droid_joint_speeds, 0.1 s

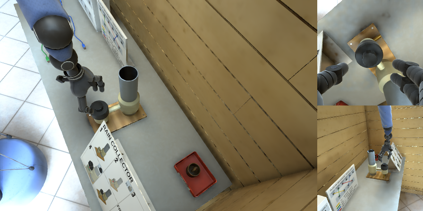R joints 114 8 128 126 42 -12 130, 481 -632 242, 13 -12 -98, 95 29 9, 85, tips 0 -55 177, 15 53 178, -15 53 178. Torso joints 883. Base. Camera 179 -982 971, 49 12 -87, 43 -89 12

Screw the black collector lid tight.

[0.17, -0.18, -0.06, 0.57, -0.04, -0.96, -0.22, 0.35, 0.000, 0.000, 0.000, 0.000, 0.000, 0.000, 0.000, 0.000, 0.000, 0.000, 0.000, 0.000, 0.00]
